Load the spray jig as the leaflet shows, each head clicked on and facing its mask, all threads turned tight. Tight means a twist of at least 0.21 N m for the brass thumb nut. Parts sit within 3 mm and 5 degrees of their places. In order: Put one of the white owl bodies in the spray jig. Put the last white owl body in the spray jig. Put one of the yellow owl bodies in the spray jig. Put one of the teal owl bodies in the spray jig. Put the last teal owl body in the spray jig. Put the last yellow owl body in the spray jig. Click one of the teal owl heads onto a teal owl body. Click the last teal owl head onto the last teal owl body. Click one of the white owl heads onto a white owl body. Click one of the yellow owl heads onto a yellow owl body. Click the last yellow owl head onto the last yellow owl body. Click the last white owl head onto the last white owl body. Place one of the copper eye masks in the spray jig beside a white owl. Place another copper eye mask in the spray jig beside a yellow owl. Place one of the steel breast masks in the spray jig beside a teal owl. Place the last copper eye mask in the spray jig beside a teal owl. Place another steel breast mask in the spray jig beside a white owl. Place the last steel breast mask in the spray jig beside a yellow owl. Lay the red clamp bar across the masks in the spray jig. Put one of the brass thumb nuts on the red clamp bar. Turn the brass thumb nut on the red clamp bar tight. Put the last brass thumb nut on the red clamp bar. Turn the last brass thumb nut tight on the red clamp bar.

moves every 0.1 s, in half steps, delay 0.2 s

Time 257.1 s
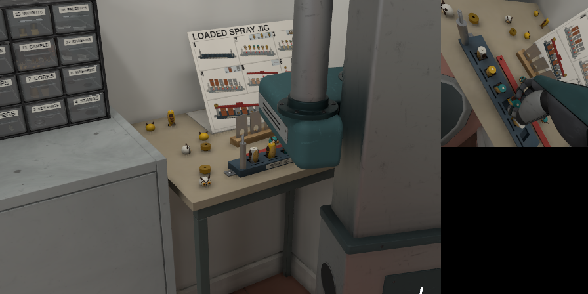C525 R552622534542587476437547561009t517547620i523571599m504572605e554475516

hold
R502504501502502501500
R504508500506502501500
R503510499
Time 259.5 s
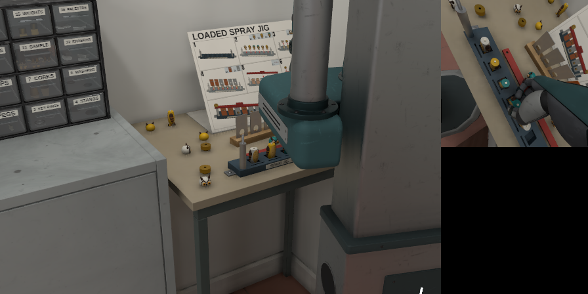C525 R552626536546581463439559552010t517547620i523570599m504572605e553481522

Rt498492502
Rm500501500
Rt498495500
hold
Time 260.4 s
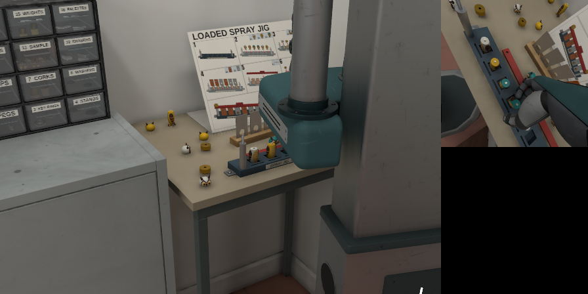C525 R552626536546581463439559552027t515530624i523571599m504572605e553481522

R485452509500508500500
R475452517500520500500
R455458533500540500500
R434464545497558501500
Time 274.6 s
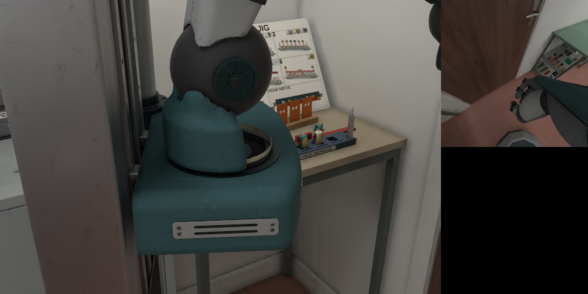C525 R591582420488585551575541449000t518556615i523571599m504572605e524455393

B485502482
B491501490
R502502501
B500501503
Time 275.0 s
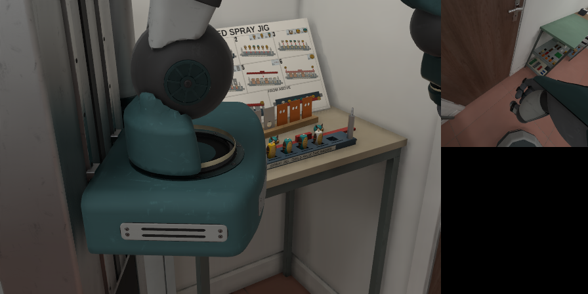C525 R584582410493585552570541442000t518556615i523571599m504572605e514455389

B501501507
B500501513
B500501520
R499498502 B500501528
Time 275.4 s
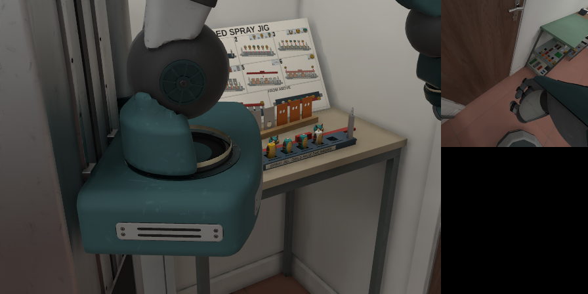C525 R583583412492585551571541443000t518556615i523571599m504572605e514455390

B500501534
B500501540
B500501546
R499500502 B500501551
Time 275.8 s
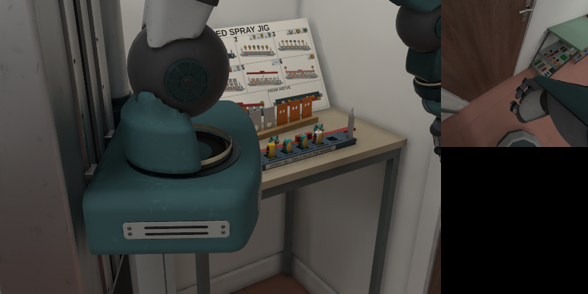C525 R580582422487585551576541450000t518556615i523571599m504572605e513455394

B500501556
B500501561
B499501566
B499501570
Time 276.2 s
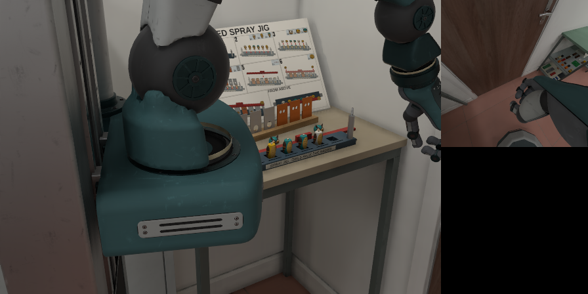C525 R574582438480585548583541462000t518556615i523571599m504572605e511455400

B499501574
B499501578
B499501581
B499502583
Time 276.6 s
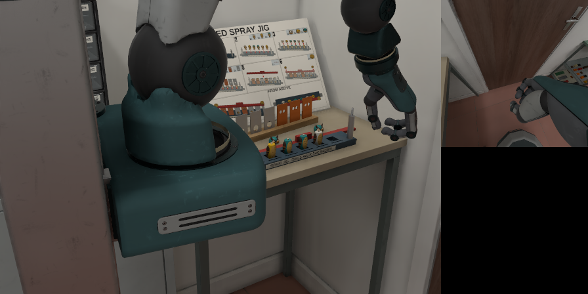C525 R561583458470585543589541479000t518556615i523571599m504572605e507455408

B499502584
B499502587
B499502588
B499502589
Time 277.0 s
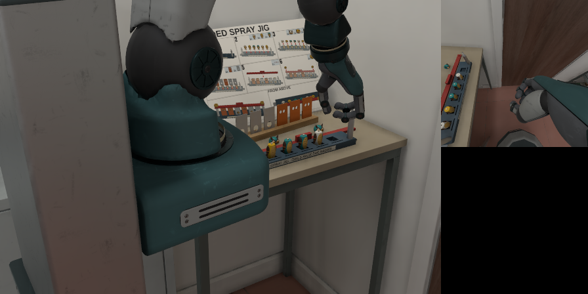C525 R544583475462585536591541498000t518556615i523571599m504572605e503455414

R499500502 B499502590
B499502590
B499502589
B499502588
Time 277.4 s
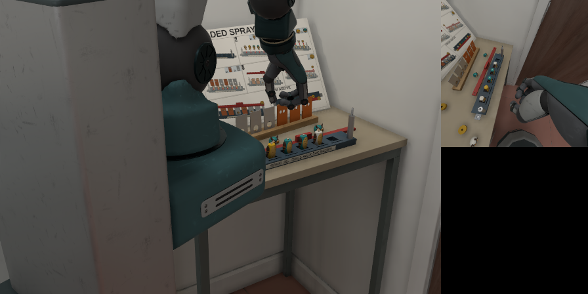C525 R515583492453585523588541525000t518556615i523571599m504572605e492455423

B499502587
B499502585
B499502583
B499502580
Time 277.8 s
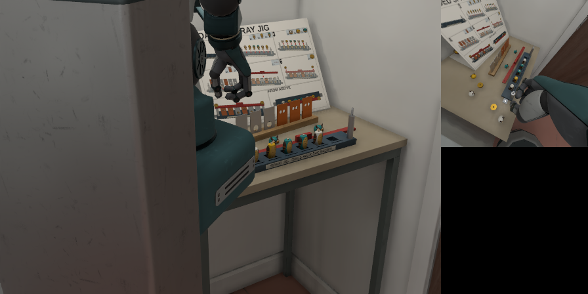C525 R487583499449585511579541546000t518556615i523571599m504572605e482455426

R501500498 B499502577
B499502574
B499502569
B499502565
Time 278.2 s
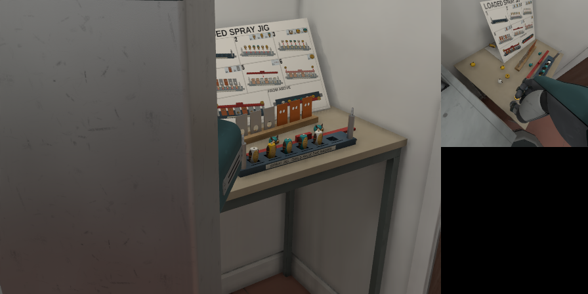C525 R461583499448585499566541563000t518556615i523571599m504572605e473455427

B499503561
B499503556
B499503550
B499503544
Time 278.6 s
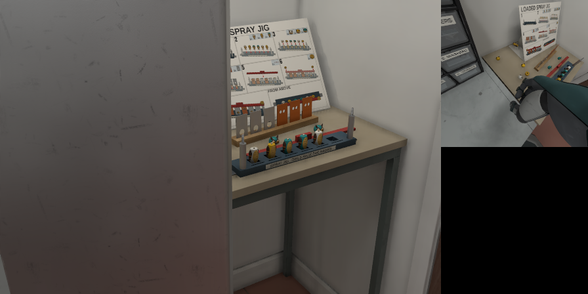C525 R440583495449585489553541574000t518556615i523571599m504572605e466455427

B498503539
R502500501 B498503533
B497503529
B498503523
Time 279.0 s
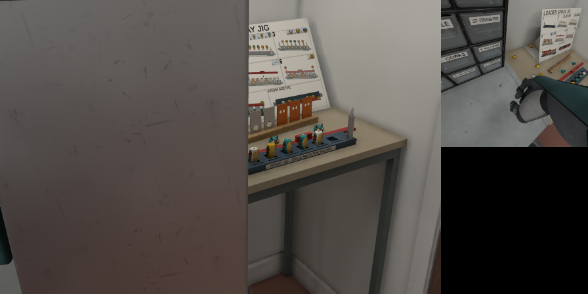C525 R428583492450585484545541579000t518556615i523571599m504572605e462455427

B498503517
B498503510
hold
hold
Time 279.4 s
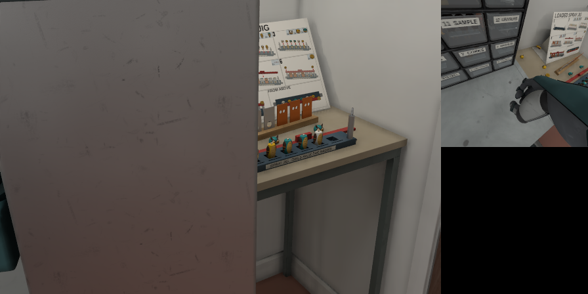C525 R421583488452585480539541583000t518556615i523571599m504572605e459455426

hold
hold
B500500500
Rt506502500i500504503m500501501
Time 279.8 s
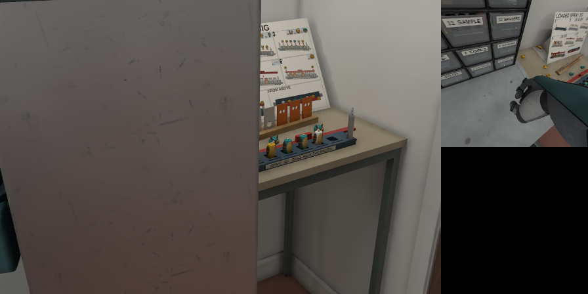C525 R420583487452585480538541583000t518556615i523571599m504572605e459455425

Rt524510496i501521514m500514511
Rt537521486i502549512m500539517
Rt536531473i503562497m500566504
Rt518537464i502546487m500564487
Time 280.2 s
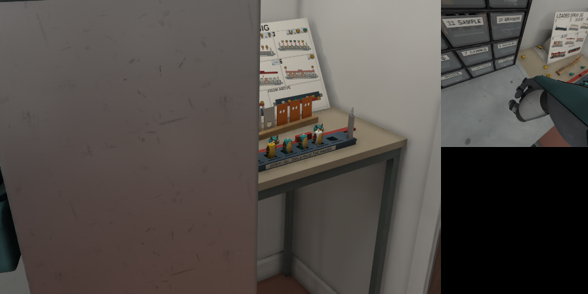C525 R420583488452585480538541583005t533561615i524583610m504580613e459455426

Rt503530468i501521488m500541481
Rt494518481i501508493
Rt493507494i501505495m500506494
Rt496502500i500500501m501500500
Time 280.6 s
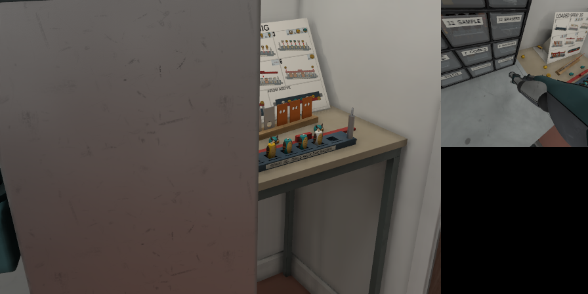C525 R420583488452585480538541583029t561600576i526638602m504650606e459455425

Ri498496505m500499501
Ri497496505
Ri497489510
Ri499489509
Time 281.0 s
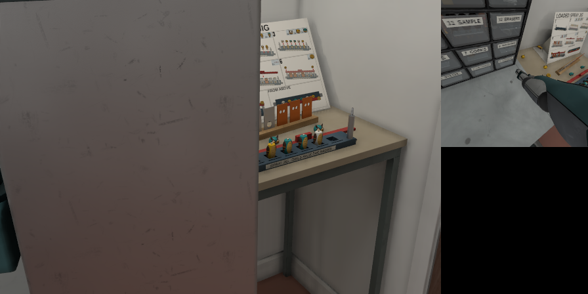C525 R420583487452585480538541583026t556604574i526639602m505651604e459455425

Ri503488509
Ri505487508
Ri505487507
Ri503486507
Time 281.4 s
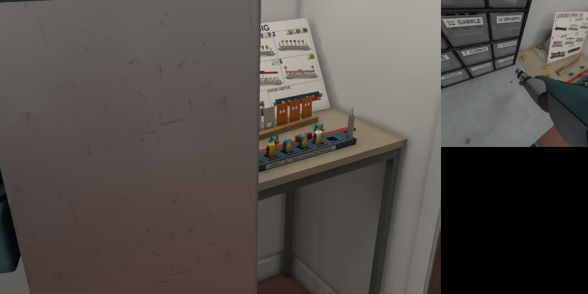C525 R420583487452585480538541583020t556604574i526626613m504651604e459455425

Ri501486506
Ri500486505
Ri499486504
Ri498486503
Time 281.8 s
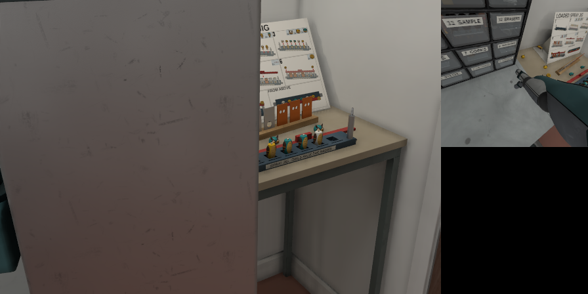C525 R420583487452585480538541583011t556604574i529609622m504651604e459455425

Ri498486502
R507502514502504501500i498486501
R515504535505510502500i498486501
R523506563508516506500i498486500
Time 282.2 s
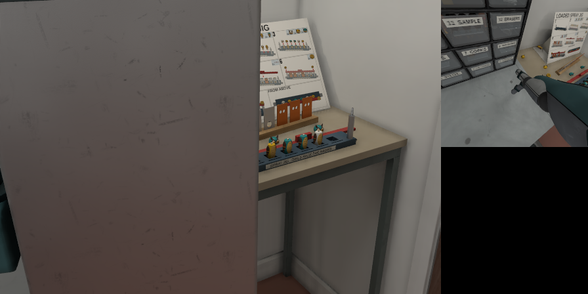C525 R421583488452585480539541583002t556604574i527591625m504651604e459455426

R531508584510522507500i498486499
R538510596512524508500i498486498
R541510599514524508500i498487497
R541510599516522507500i498487496
